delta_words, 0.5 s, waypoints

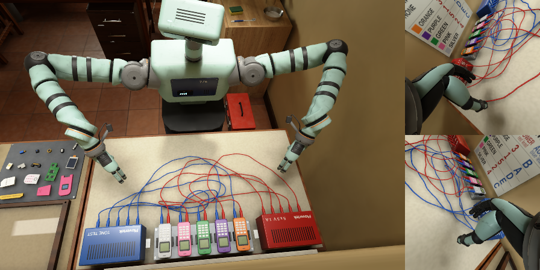R -283 767 290, 1 100 0, 64 0 -77, 55, tips 13 6 105, 20 72 105, 6 73 105. L 347 767 341, 0 100 0, 51 0 86, 55, tips 12 -5 104, 20 -73 106, 6 -73 105. Base. Camera 892, 3 86 51, 100 -4 0

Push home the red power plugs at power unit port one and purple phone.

R left 30 down 1 away 2 cw 4 tipleft 1 open 1t500500500i500500500m500500500 L left 3 down 2 away 3 ccw 4 open 1t500500500i500500500 B500500500
